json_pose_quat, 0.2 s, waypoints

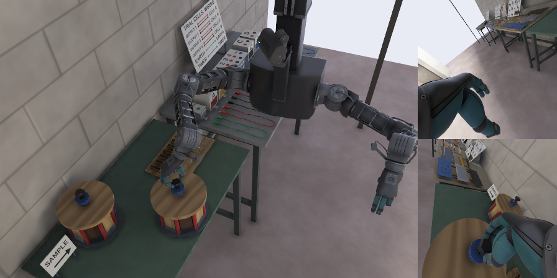R 697 -254 240, -8 9 -99, 67 -73 -12, 26, tips 5 25 123, 25 65 124, 8 68 125, -10 40 59. L 547 489 283, -3 2 -100, -100 4 3, 71, tips 15 -4 124, 24 -90 125, 6 -89 125, -10 -41 66. Base. Camera 1488 307 1434, -63 -32 -71, -39 92 -6
{"right": {"position": [0.697, -0.254, 0.240], "rotation": [0.054, -0.930, -0.362, 0.021], "gripper": 0.026, "thumb": [0.005, 0.025, 0.123], "index": [0.025, 0.065, 0.124], "middle": [0.008, 0.068, 0.125], "ring": [-0.010, 0.040, 0.059]}, "left": {"position": [0.547, 0.489, 0.283], "rotation": [0.004, 0.691, -0.722, -0.017], "gripper": 0.071, "thumb": [0.015, -0.004, 0.124], "index": [0.024, -0.090, 0.125], "middle": [0.006, -0.089, 0.125], "ring": [-0.010, -0.041, 0.066]}, "base": [0.000, 0.000, 0.000]}

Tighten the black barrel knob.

{"right": {"position": [0.696, -0.254, 0.241], "rotation": [0.058, -0.943, -0.328, 0.020], "gripper": 0.011, "thumb": [0.024, 0.058, 0.111], "index": [0.022, 0.051, 0.120], "middle": [0.006, 0.050, 0.117], "ring": [-0.010, 0.041, 0.058]}, "left": {"position": [0.547, 0.488, 0.283], "middle": [0.006, -0.090, 0.125], "ring": [-0.010, -0.040, 0.065]}, "base": [0.000, 0.001, 0.000]}
